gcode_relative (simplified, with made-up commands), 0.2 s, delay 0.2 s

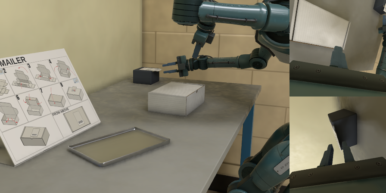R 679 -422 83, 96 22 -18, -19 2 -98, 26. L 396 1 225, 35 -33 -88, -2 -94 35, 0. Base. Camera -2 1455 416, 38 -89 -24, -92 -39 0

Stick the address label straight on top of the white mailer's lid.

T1 G91 G1 X0.7 Y0.4 Z0.5 A0.0 B0.0 C0.0 S0.0
